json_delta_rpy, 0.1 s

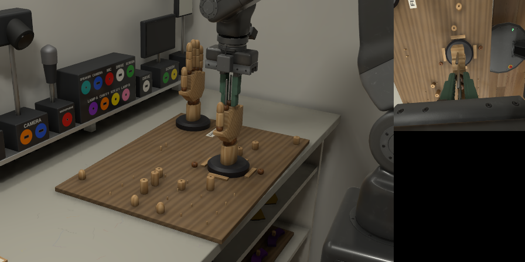R 463 -153 195, 0 0 -100, -100 6 0, 15. Base. Camera 55 940 585, 38 -85 -38, -91 -42 3

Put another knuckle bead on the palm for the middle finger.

{"arm": {"position": {"x": 0.0, "y": 0.8, "z": -0.2}, "grip": 0.31}}
